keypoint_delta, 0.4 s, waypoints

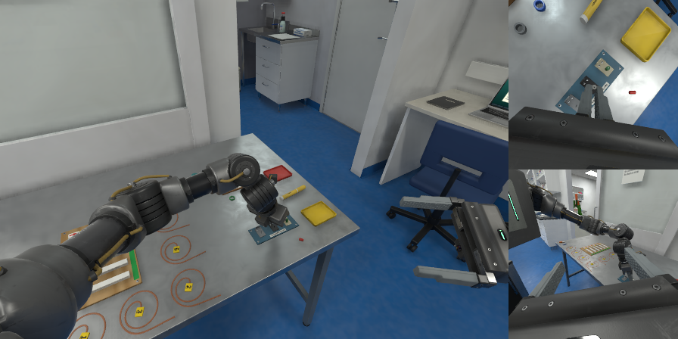R 263 332 270, -98 7 19, 17 -27 95, 110. L 62 615 552, 24 90 36, 84 0 -55, 7. Camera 1463, 0 60 80, 100 0 0

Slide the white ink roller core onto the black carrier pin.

R500500500 L499503501494501501505501493
